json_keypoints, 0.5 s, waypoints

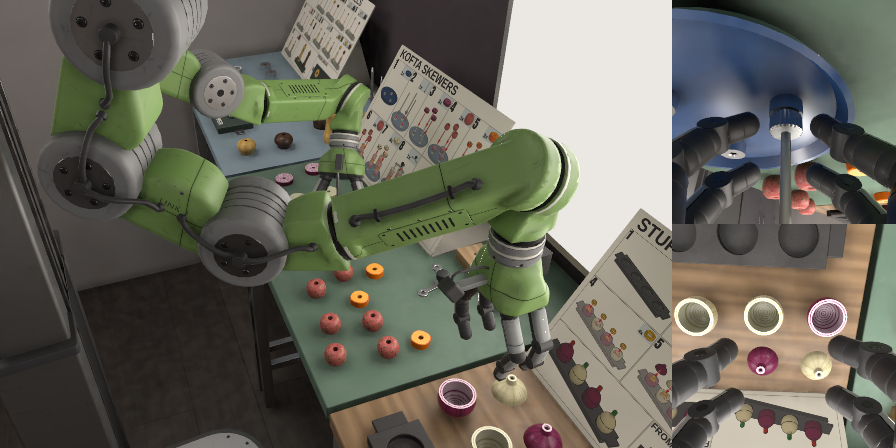R 414 -380 203, 0 0 -100, 0 100 0, 56, tips 18 -36 147, 18 36 147, -18 36 147, -18 -36 147. L 436 143 38, -33 -49 -81, 83 -56 0, 31, tips 18 24 147, 18 -23 147, -18 -23 147, -18 23 146. Base. Camera 11 -794 795, 33 73 -59, 91 -42 -1
{"right": {"points": [413.8, -379.4, 323.1, 414.2, -417.5, 203.2, 414.3, -341.6, 203.1], "thumb": [18.4, -36.1, 146.9], "index": [18.4, 35.7, 146.8], "middle": [-18.4, 35.7, 146.8], "ring": [-18.4, -35.8, 146.8]}, "left": {"points": [475.1, 201.0, 134.9, 456.6, 128.2, 37.9, 414.4, 156.9, 37.8], "thumb": [18.4, 23.6, 146.7], "index": [18.4, -23.4, 146.5], "middle": [-18.4, -23.4, 146.6], "ring": [-18.4, 23.2, 146.4]}, "base": [0.0, 0.0, 0.000]}

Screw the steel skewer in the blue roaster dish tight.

{"right": {"points": [413.9, -379.5, 323.1, 414.3, -417.7, 203.1, 414.4, -341.6, 203.0], "thumb": [18.4, -36.0, 146.9], "index": [18.4, 36.1, 147.0], "middle": [-18.4, 36.1, 147.0], "ring": [-18.4, -35.7, 147.0]}, "left": {"points": [474.1, 199.3, 134.4, 449.1, 131.1, 37.3, 420.2, 150.7, 37.2], "thumb": [18.4, 14.4, 146.7], "index": [18.4, -14.7, 146.5], "middle": [-18.4, -14.7, 146.6], "ring": [-18.4, 14.8, 146.4]}, "base": [0.1, -0.1, 0.000]}
